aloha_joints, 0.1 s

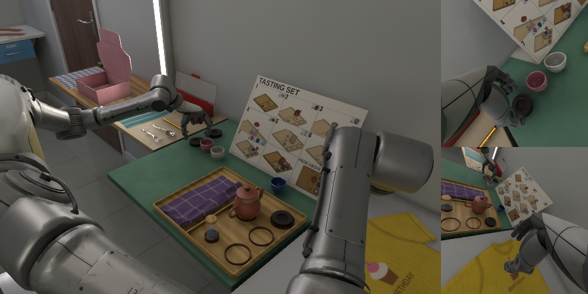R joints 46 77 -31 107 100 -66 -17, 626 -357 210, 1 2 -100, 59 81 2, 60, tips 12 13 134, 26 88 136, 7 89 135, -11 43 71. L joints 23 49 -18 107 43 -71 22, 659 373 41, 2 -1 -100, -98 20 -2, 65, tips 12 -10 134, 25 -91 135, 7 -92 135, -11 -43 71. Torso joints 662. Base. Camera 144 -686 698, 43 74 -52, 86 -52 -2
[0.401, 0.857, -0.322, 1.871, 0.745, -1.246, 0.385, 0.63, 0.012, -0.010, 0.134, 0.025, -0.091, 0.135, 0.007, -0.092, 0.135, -0.011, -0.043, 0.071, 0.801, 1.336, -0.543, 1.866, 1.743, -1.160, -0.303, 0.58, 0.012, 0.013, 0.134, 0.026, 0.088, 0.136, 0.007, 0.089, 0.135, -0.011, 0.043, 0.071, 0.662, 0.000, 0.000, 0.000]

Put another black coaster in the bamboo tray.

[0.382, 0.841, -0.334, 1.850, 0.721, -1.213, 0.374, 0.63, 0.012, -0.011, 0.134, 0.025, -0.091, 0.135, 0.007, -0.092, 0.135, -0.011, -0.043, 0.072, 0.801, 1.336, -0.543, 1.865, 1.743, -1.160, -0.303, 0.58, 0.013, 0.013, 0.134, 0.026, 0.089, 0.136, 0.007, 0.090, 0.136, -0.011, 0.044, 0.071, 0.662, 0.000, 0.000, 0.000]
